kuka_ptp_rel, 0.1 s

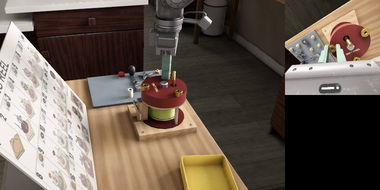R joints -15 42 84 0 53 -168, 572 72 122, 0 0 -100, -5 100 0, 20. Torso joints 471. Camera 480 811 515, 17 -83 -53, -98 -21 1

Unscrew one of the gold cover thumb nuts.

PTP_REL {A1 0.03, A2 -0.04, A3 0.07, A4 0.00, A5 -0.03, A6 -0.15}
GRIP(29.6)
